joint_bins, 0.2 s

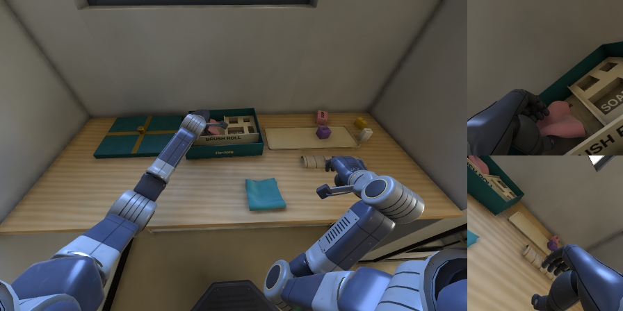R joints -36 20 71 132 4 -90 -40, 418 -337 948, 24 -19 -95, 96 -7 26, 50, tips 15 14 125, 21 79 125, 4 80 125, -13 79 122, -27 82 109. L joints 5 55 -39 52 1 -44 35, 764 85 902, 40 -1 -92, -92 3 -40, 34, tips 15 -22 124, 21 -72 125, 4 -71 126, -12 -72 122, -28 -74 109. Torso joints 555. Base. Camera 113 -4 1415, 67 -4 -74, -5 -100 0

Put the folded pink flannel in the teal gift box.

128 128 128 128 128 128 128 134 128 128 128 128 128 128 128 128 128 128 128 128 128 128 128 129 127 128 133 128 124 127 92 128 128 128 128 128 128 128 128 128 128 128 128 128 128 128 128 128 128 128
